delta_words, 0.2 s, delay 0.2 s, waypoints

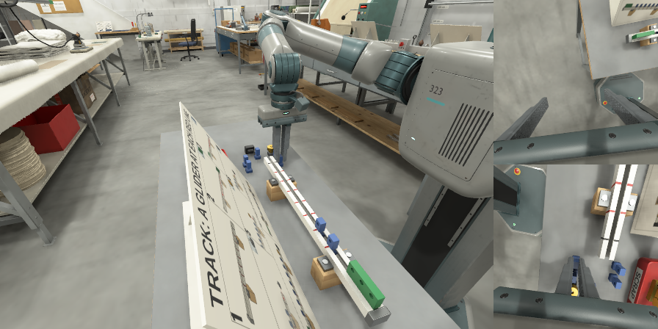R 91 383 618, 0 100 0, -96 0 -28, 11. L 355 176 -30, 0 100 0, -23 0 97, 128. Base. Camera 416, -2 55 83, 100 3 0

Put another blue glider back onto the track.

R left 10 up 20 tipaway 0 close 11 L right 0 tipaway 0 B500500500
